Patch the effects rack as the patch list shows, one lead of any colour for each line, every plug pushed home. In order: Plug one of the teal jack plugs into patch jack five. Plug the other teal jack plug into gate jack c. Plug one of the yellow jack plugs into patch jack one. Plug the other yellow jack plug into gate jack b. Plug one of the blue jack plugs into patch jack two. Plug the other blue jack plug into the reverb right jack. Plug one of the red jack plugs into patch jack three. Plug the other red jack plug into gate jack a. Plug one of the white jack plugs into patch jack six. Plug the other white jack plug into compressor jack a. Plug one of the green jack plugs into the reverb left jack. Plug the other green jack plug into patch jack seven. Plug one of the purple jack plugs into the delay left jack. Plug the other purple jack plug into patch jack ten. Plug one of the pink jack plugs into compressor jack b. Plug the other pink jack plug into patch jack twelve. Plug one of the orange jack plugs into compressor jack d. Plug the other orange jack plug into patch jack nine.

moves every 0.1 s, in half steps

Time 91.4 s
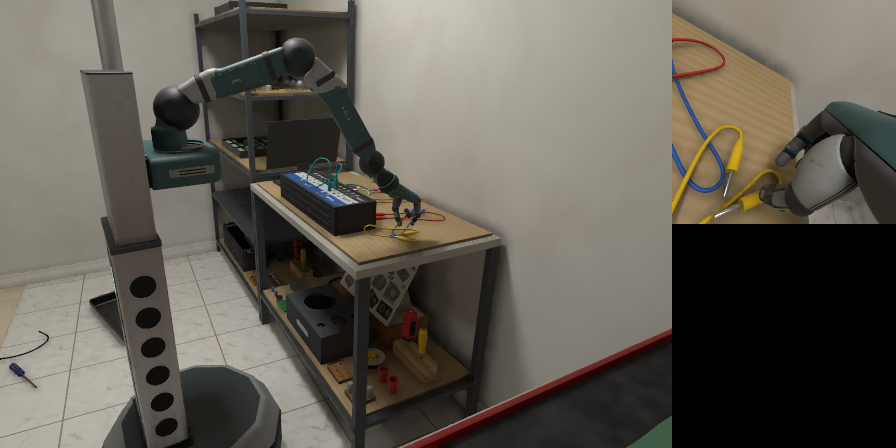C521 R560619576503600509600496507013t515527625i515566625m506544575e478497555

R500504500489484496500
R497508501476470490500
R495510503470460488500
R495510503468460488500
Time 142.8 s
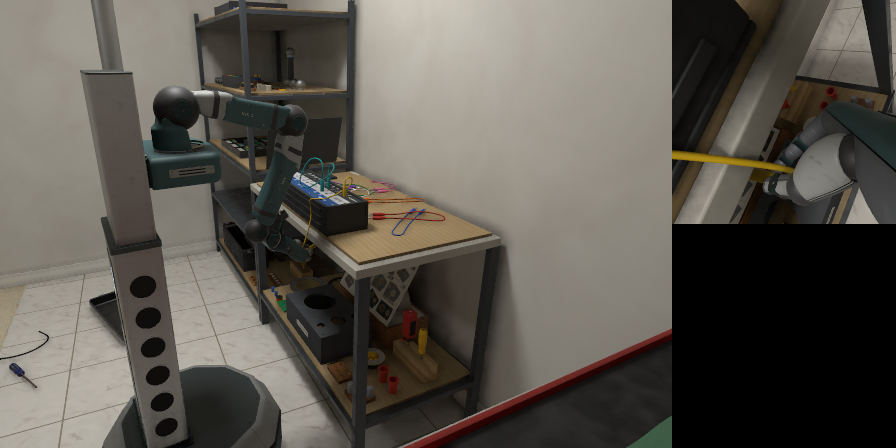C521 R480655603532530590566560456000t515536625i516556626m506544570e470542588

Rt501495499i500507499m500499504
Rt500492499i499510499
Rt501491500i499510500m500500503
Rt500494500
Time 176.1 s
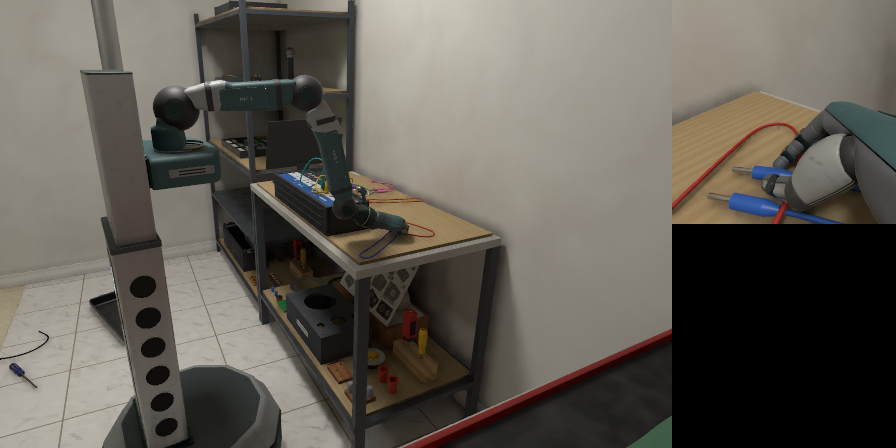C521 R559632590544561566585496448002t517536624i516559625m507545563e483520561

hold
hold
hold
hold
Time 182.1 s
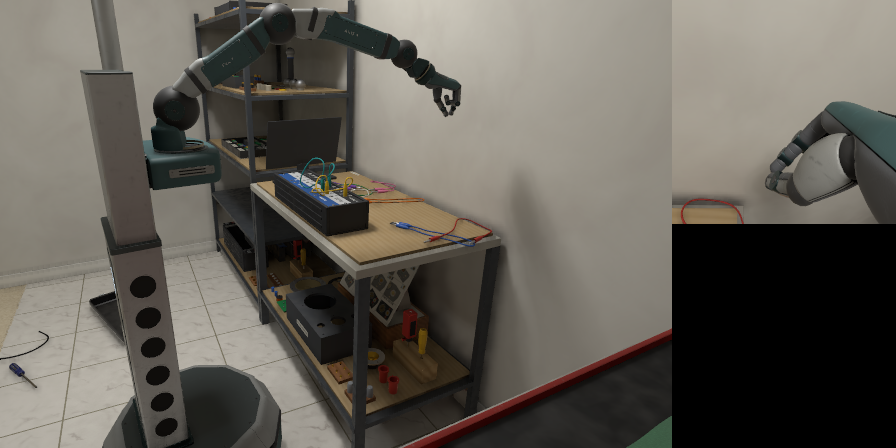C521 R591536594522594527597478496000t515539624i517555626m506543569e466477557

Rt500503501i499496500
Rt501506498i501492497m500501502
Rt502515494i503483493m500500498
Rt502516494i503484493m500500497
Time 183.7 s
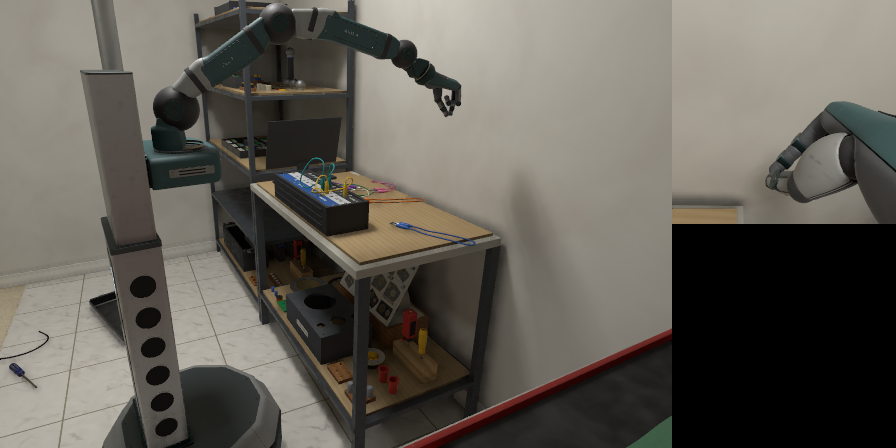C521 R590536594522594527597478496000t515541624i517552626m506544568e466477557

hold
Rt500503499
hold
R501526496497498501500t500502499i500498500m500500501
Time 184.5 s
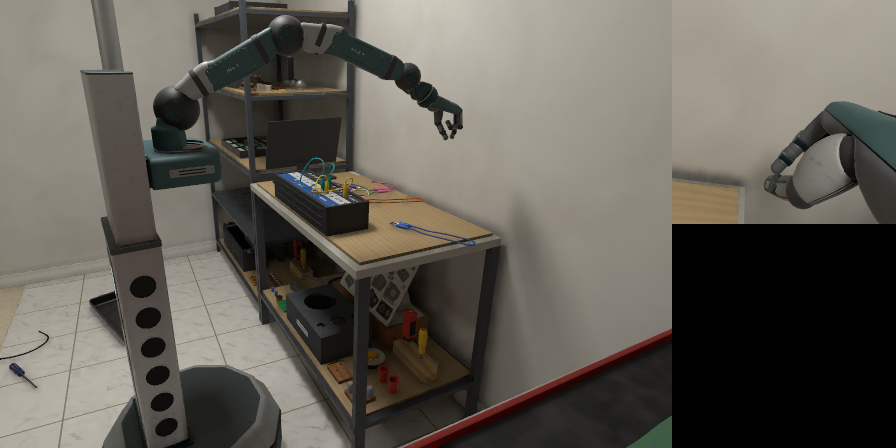C521 R592556591518596520598482501000t515536624i516557626m506544573e471484557

R506602483490494505500t500499500i500502500m500500502
R507604483490494505500
R508602482490494505500
R508600482490494505500
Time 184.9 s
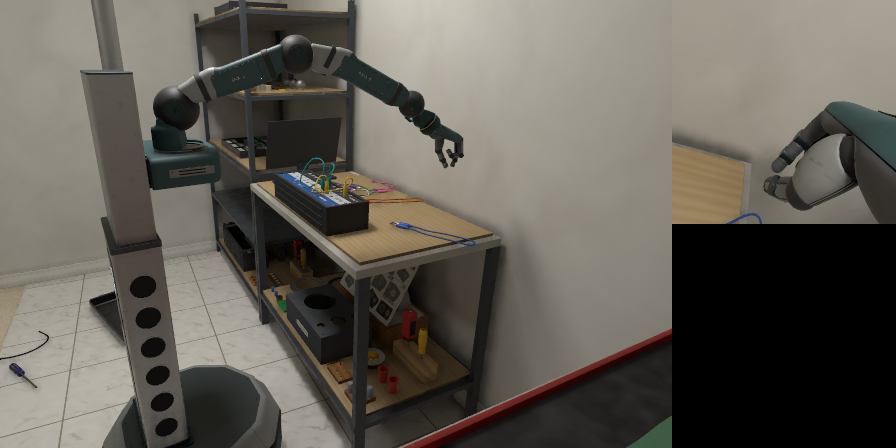C521 R593577587513598513599486507000t515536624i516558626m506544574e477495557

R508598482490494505500
R507598483490492505500t500501501i499499500
R507598483490494505500
R507596483490494505500i500499500
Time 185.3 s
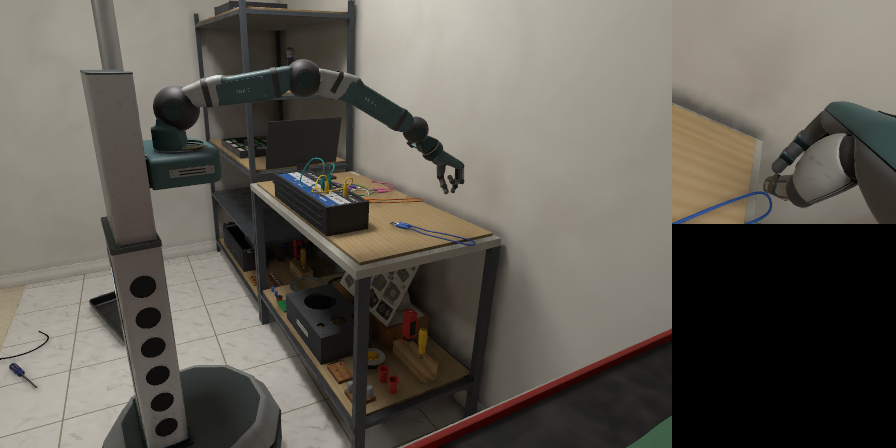C521 R595597584508599507599491512000t515536625i516557626m506544574e482510557

R507594483492494506500
R509592486492494506500
R509588486492494506500
R506564489493494502500
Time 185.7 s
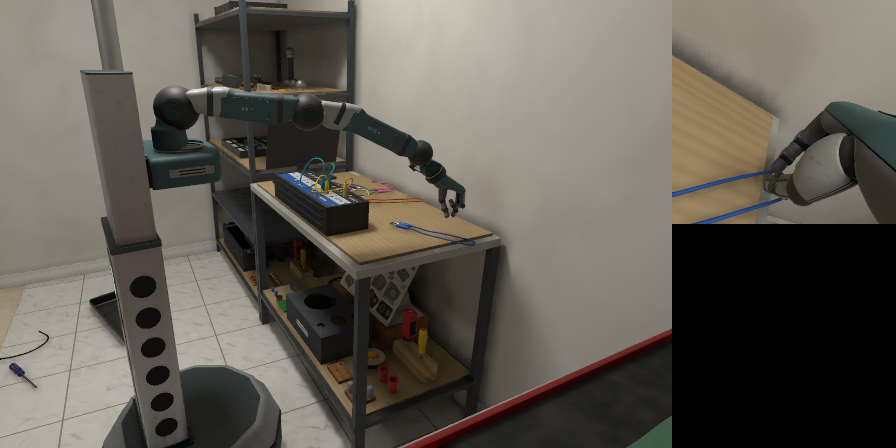C521 R596615580504600501598496517000t515537625i516557626m506544574e484532556

R502530494
hold
hold
R500502500
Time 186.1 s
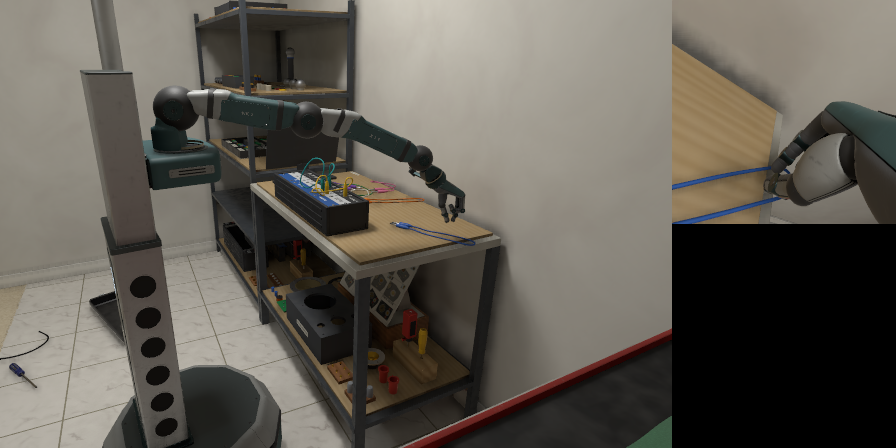C521 R596617580504600500598496518000t515537625i516557626m506544574e484537556

R495512503502500494500
R488524505502500488500
R485534508503498484500
R485544508504498482500
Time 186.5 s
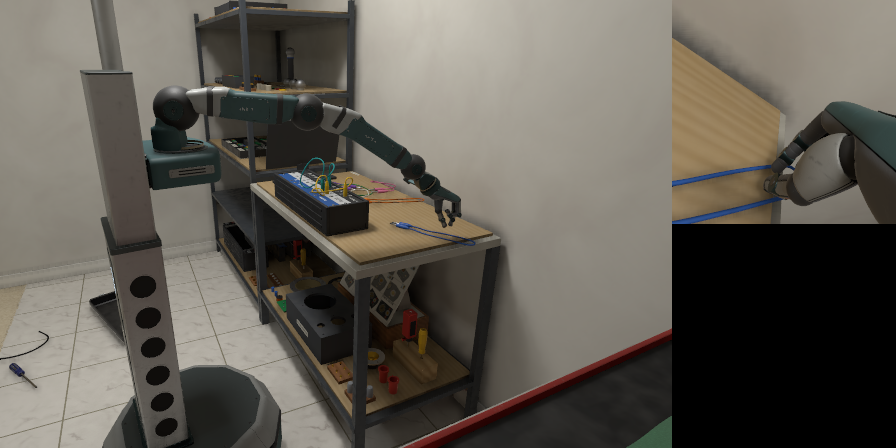C521 R594623581513599502597487519000t515537625i516557626m506544574e484532557

R489548507502500486500
R489548501
R473532485497500501500
R453514468496500505500
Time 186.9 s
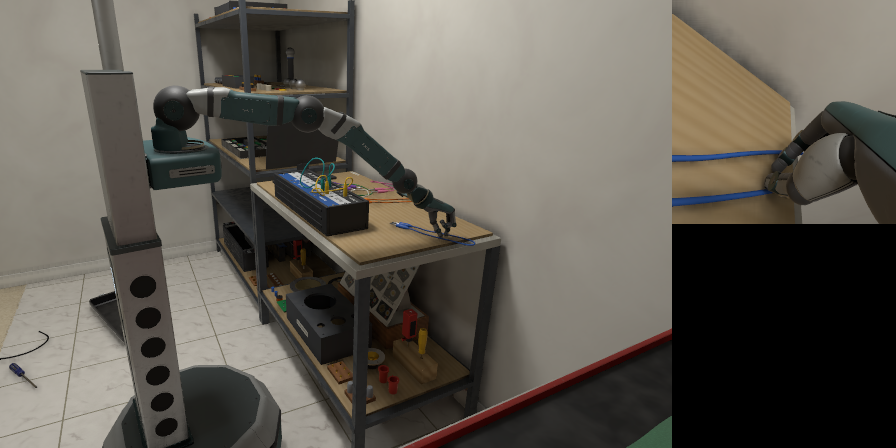C521 R590630580516599502597483519000t515539624i516557626m506544574e484533557

R436502456494500506500
R431500453493500508500
R432500451493500510500
R434500451494502511500t500497501
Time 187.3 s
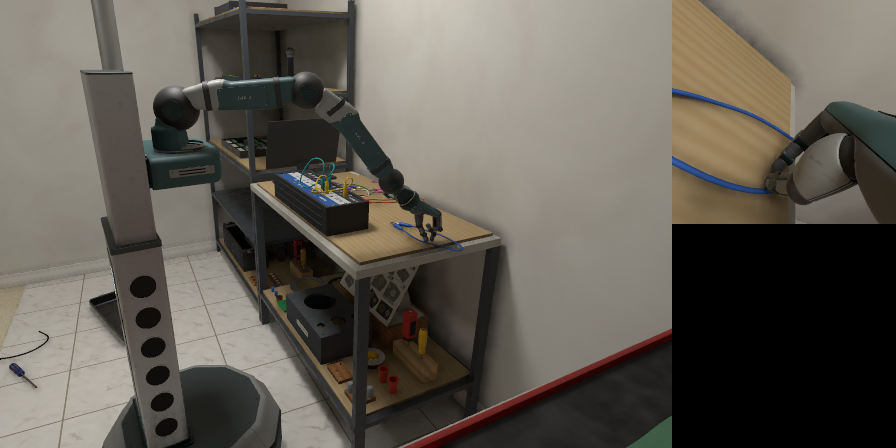C521 R577630570511599498598489519000t515538624i516557626m506544574e484518554

R432502451495502509500t500497500
R431502453496502507500t500497500
R431500455496502507500
R431500455498504508500t499496501
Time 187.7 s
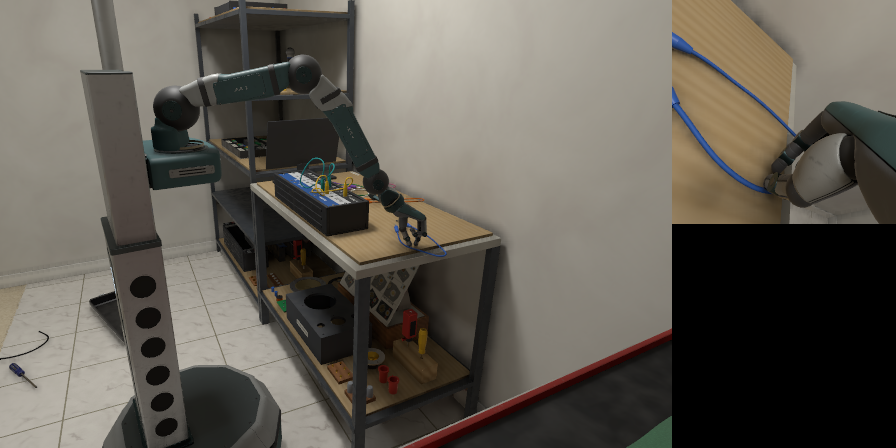C521 R562631561507600495598494518000t515537624i516557626m506544574e483507550

R430500456499506504500
R427500458501508503500t499500500
R426500457501508503500
R427500460501508503500
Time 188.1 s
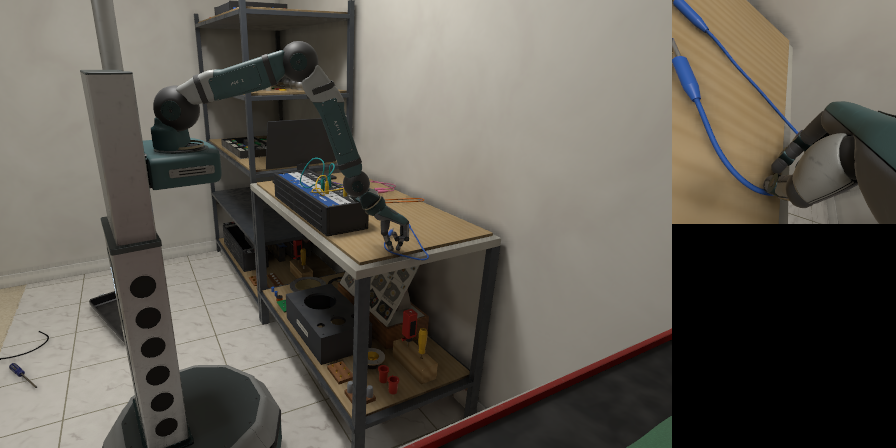C521 R547631552505600495599496512000t515537624i516557626m506544574e481500546

R427500460502510501500
R427500460502510501500
R427500460502510501500
R431498461501510503500t501501500
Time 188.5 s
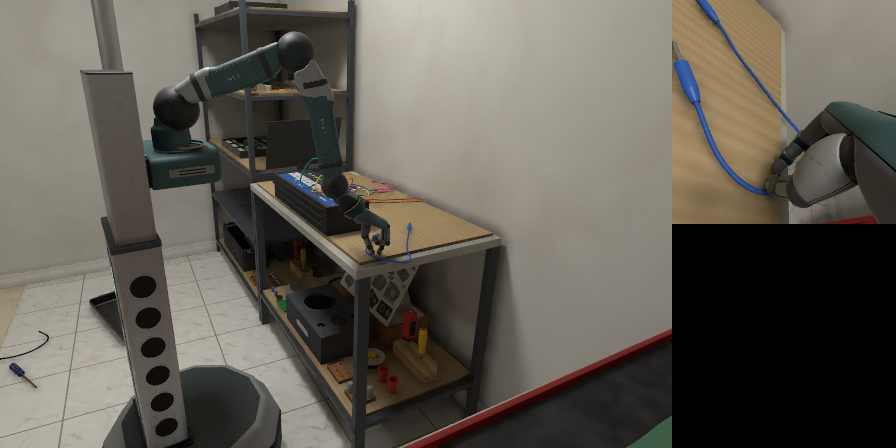C521 R532630544505600496600495505000t515537624i516557626m506544574e479494541

R448486471501508503500
R473468485502506501500t500494500i499506500
R502452507508508496500t500490500i499509500
R525446527515514492500
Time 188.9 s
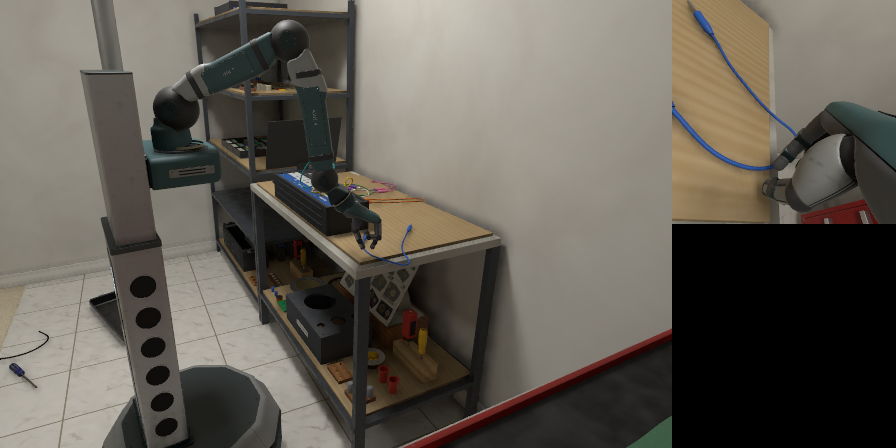C521 R528623543506600500600494499007t515531624i516563626m506544574e476488540

R537462550530526484500
R541484563545536479500
R540500572554538477500
R542502572558538477500
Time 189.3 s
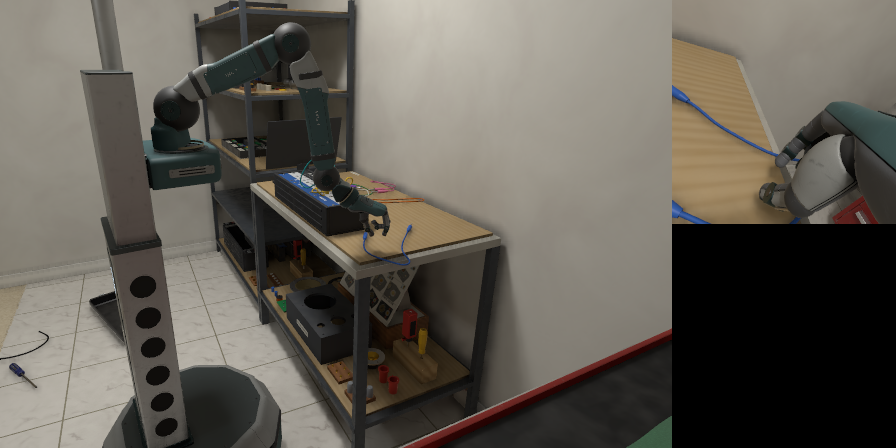C521 R537620557523593527595485472012t515528624i515565626m506544574e476489545

R540502572560536477500
R538502571563532480500
R538504571565528481500
R535506566562524484500
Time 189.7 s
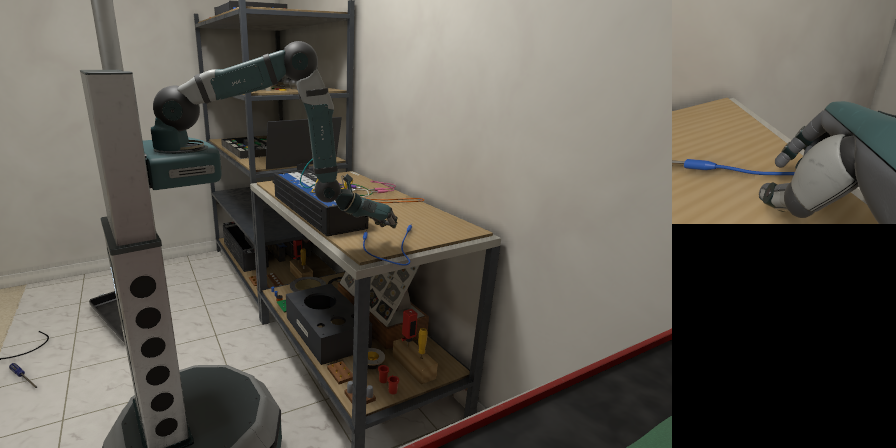C521 R546619572543570557584492446012t515528624i515565626m506544574e480499552

R524504543541514490500
R509500518516506495500
hold
R498500499500500500500
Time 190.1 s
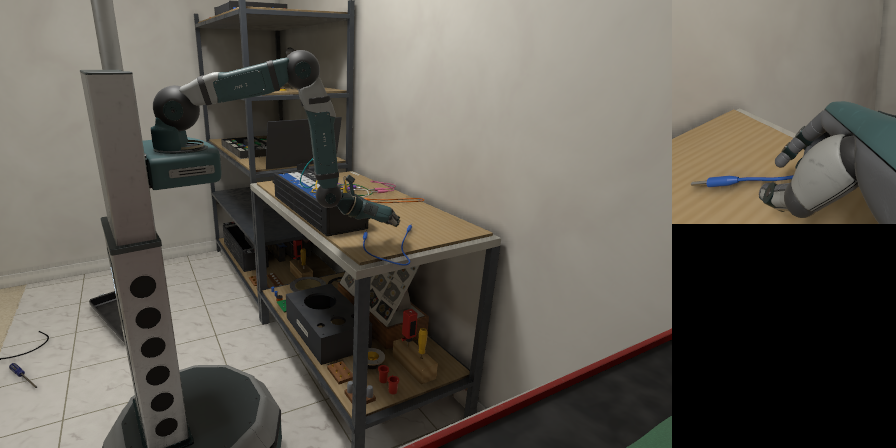C521 R548619576548561563581496442012t515528624i515565626m506544574e481505555

R504498501497498501500t500499500i500501500
R524484516487492508500
R547470530474482515500
R561458540467478517500
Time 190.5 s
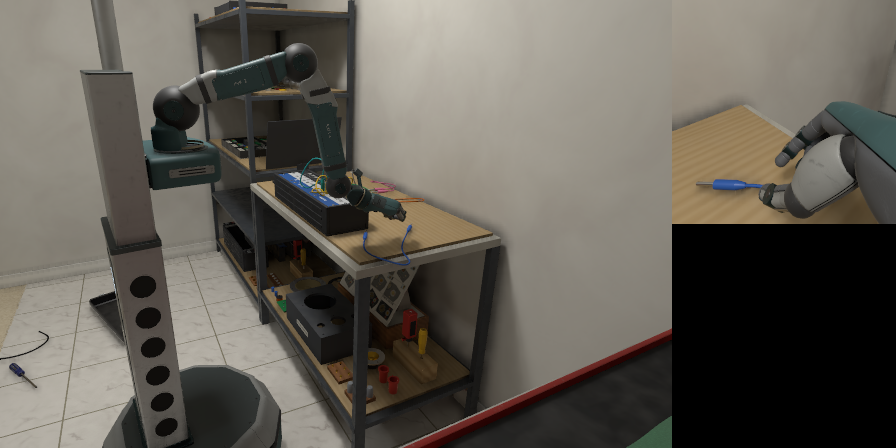C521 R554616580539571559586495449013t515527624i516566626m506544574e480500556

R561462540469476517500
R547498536477482514500
R531536529486486510500
R513540517
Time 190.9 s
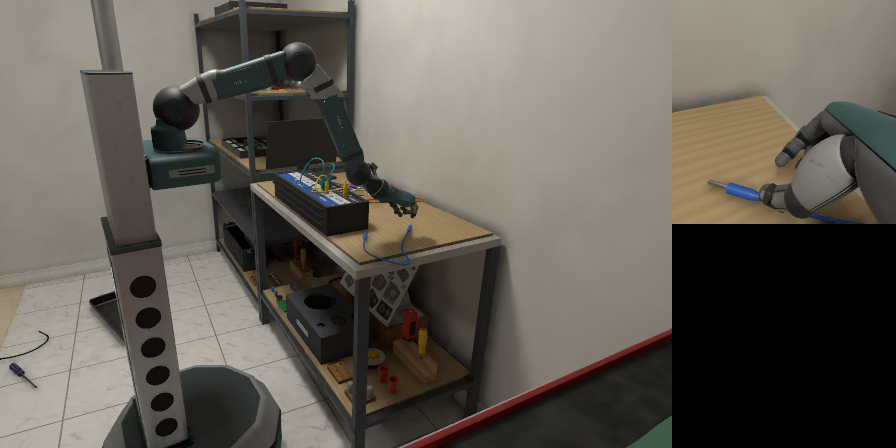C521 R562618587525582552592496460013t515527624i516566626m506544574e479500559

R504518506
hold
hold
R508516515500498500500
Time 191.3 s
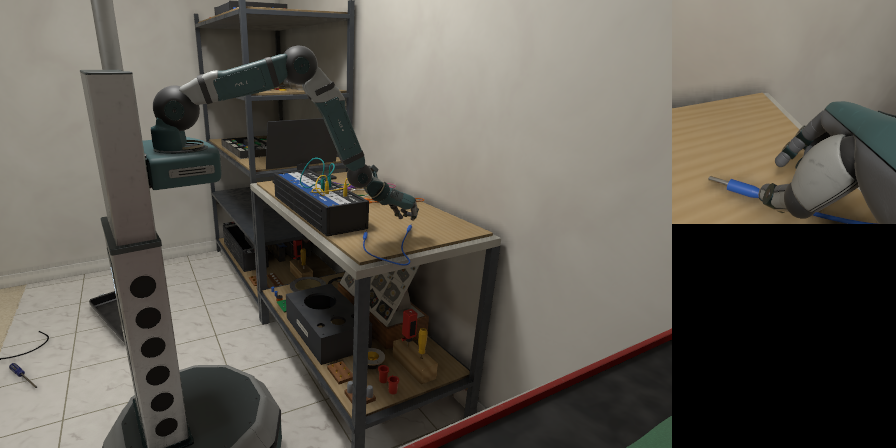C521 R562619587525582552592496461013t515527624i516566626m506544574e479502559

R514532530500496500500
R512542533500494500500
R510540526
R507538517
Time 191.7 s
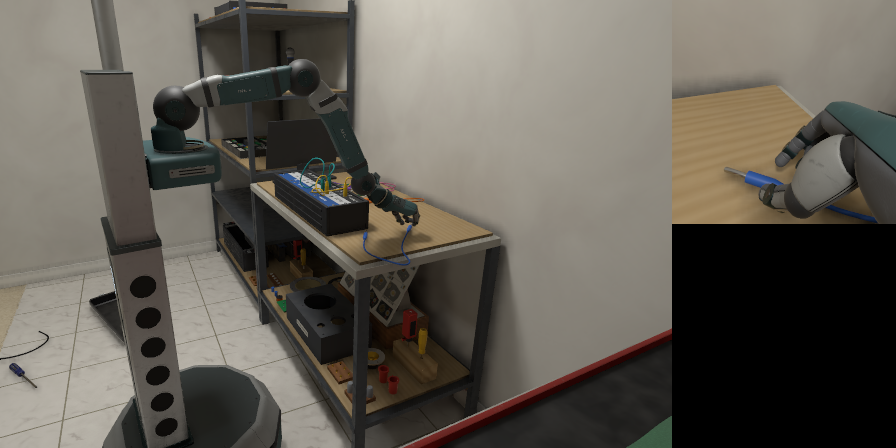C521 R565627594524582552593496464013t515527624i516566626m506544574e481510562

R505536510500498500500
R503522505
R501508503
hold
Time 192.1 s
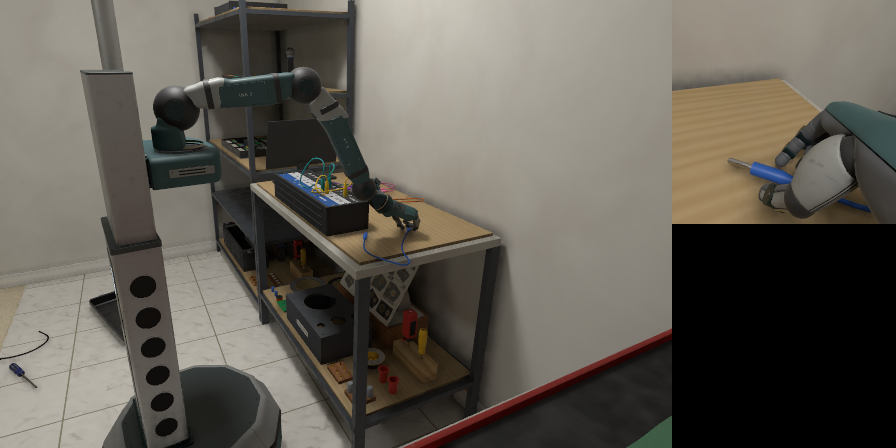C521 R565631595523582552593496464013t515527624i516566626m506544574e482515563

hold
R501502498t500502500i500497499
R501504498t500506499i500493498m500500498
Rt500504500i500495500m500499500
R500502500t499504500
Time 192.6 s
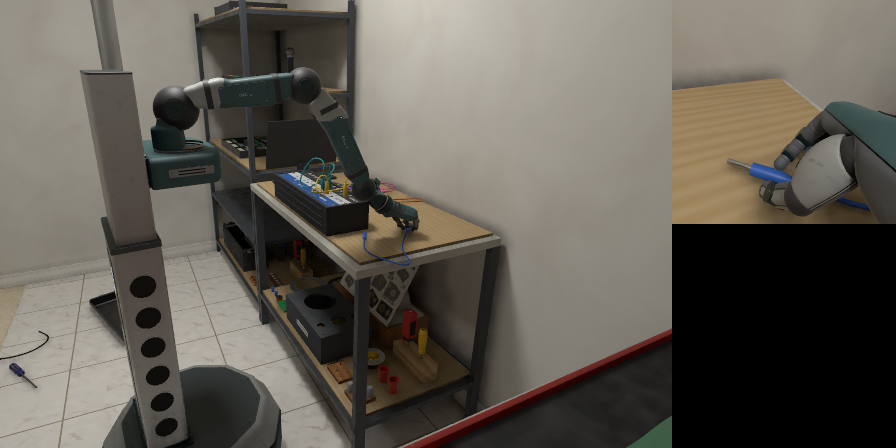C521 R565631595523582552593496464008t516529624i516561625m506543574e482515563

Rt499503500i500498501m500500501
Rt499504500i500496500
Rt499504500i500495500
Rt499500500i501495500
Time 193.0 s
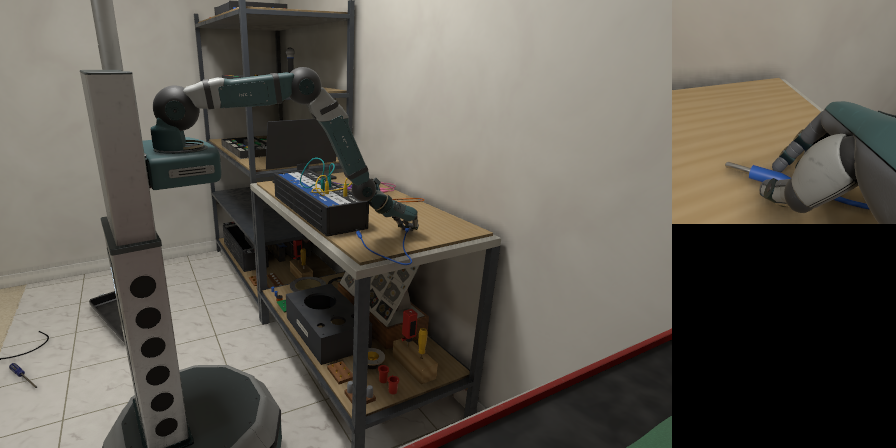C521 R565631595523582552593496464005t516531625i516558626m506544574e482515563

Rt499501500i500499500
Rt499507498i501494498m500500499
Rt500513496i502490496m500500497
Rt500516495i502487495
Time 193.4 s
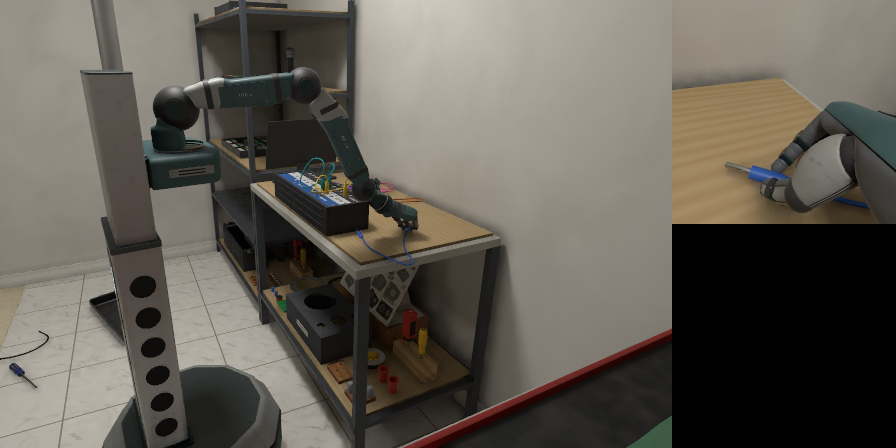C521 R565631595523582552593496464003t516532624i516556625m506544572e482515563

Rm500500497
Rt500515495i502487495m500500497
Rm500500497
Rm500500497
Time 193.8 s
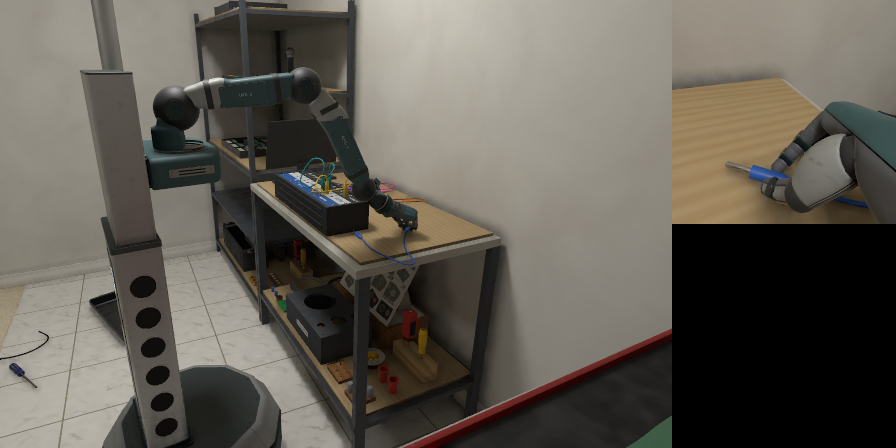C521 R565631595523582552593496464002t516533624i516556625m506544569e482515563

Rt500513497i502488496m500500497
Rt500510498i502491497m500500497
Ri502492497m500500497
Rt500511497i502490496m500500497
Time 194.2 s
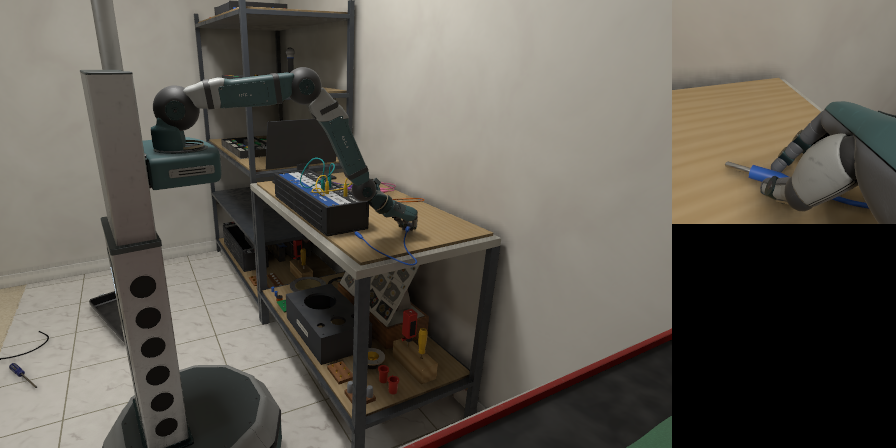C521 R565631595523582552593496464002t516533625i517556626m506544566e482515563

Rt500512496i501488495m500500497
R499504497508506496500t500511496i501490496m500501498
R499506491518514491500t500512496i501488496
R496508486526518490500t500514496m500501499
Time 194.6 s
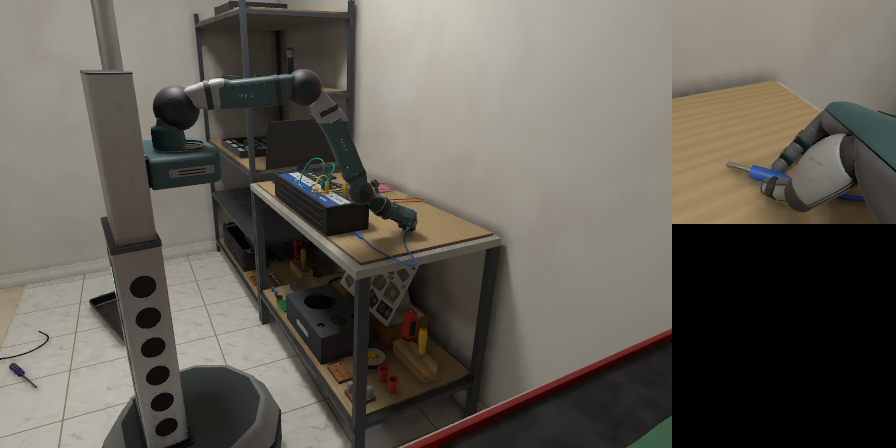C521 R565631594528578556592496460003t517533624i516556625m506545563e482517563

R494508486530520486500i502486495
R494510487532518485500
R495510490532516485500
R497512491531514483500
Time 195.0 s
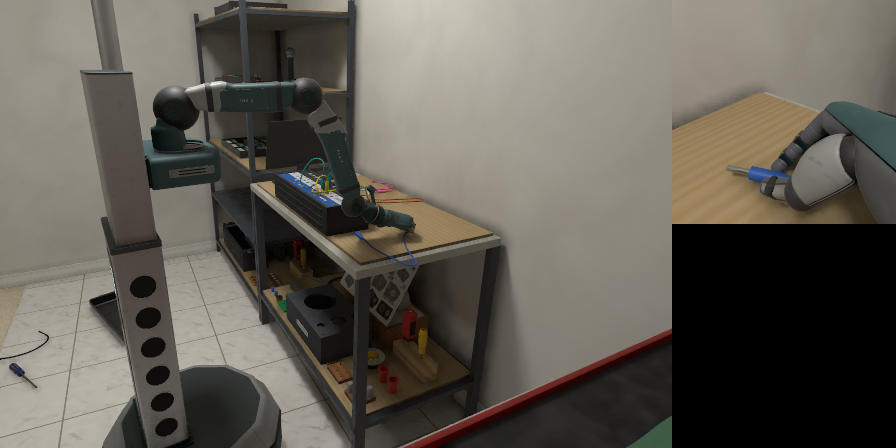C521 R565631593544559568585497447003t517533625i516556625m506545563e483522562

R499512491531512481500
R498512493524510485500
R499508496513504494500
R499506496
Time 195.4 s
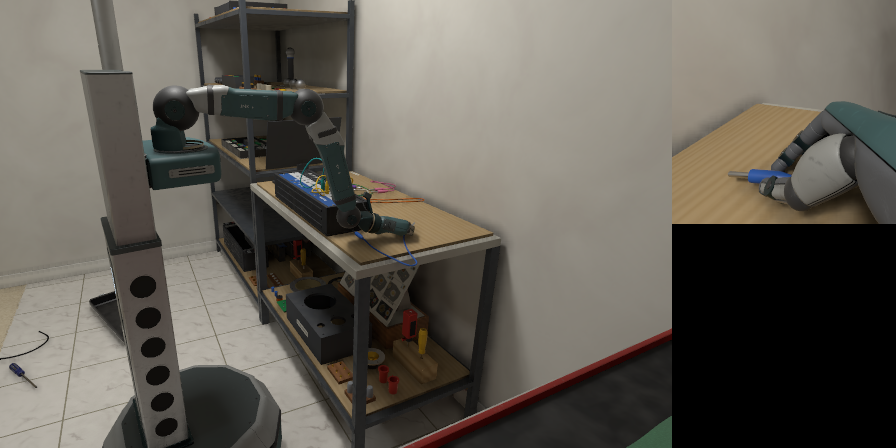C521 R565632592552545572582498442003t518532625i516555625m506545563e483529562

hold
hold
Rt498512496i502491496
Rt498510497i501493498
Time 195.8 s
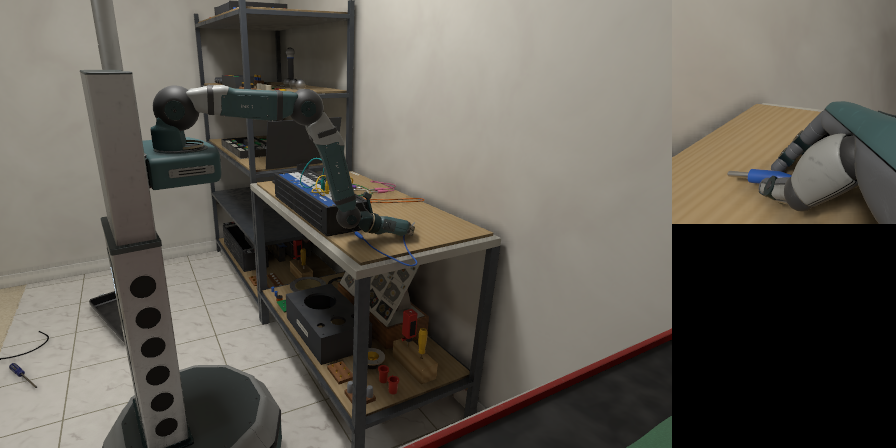C521 R565632592552545572582498442004t518532625i516555625m506545563e483529562

R499508496t498508497i501495498
Rt497507498i500496499m500500501
R501506498i500497499m500499502
Rt497505499i500499500m500499503
